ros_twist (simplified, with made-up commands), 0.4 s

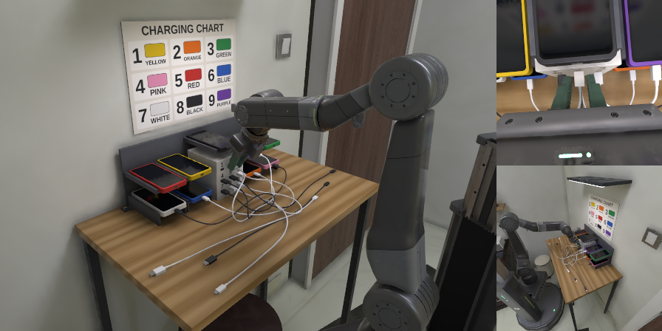R 257 -494 960, 23 -44 -87, -88 -47 1, 23. Camera 550 413 1384, -31 -86 -41, -94 34 2

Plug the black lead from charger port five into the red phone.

twist: {linear: {x: -0.121, y: 0.016, z: 0.086}, angular: {x: 0.00, y: 0.00, z: -0.47}}
gripper: {position: 0.023}
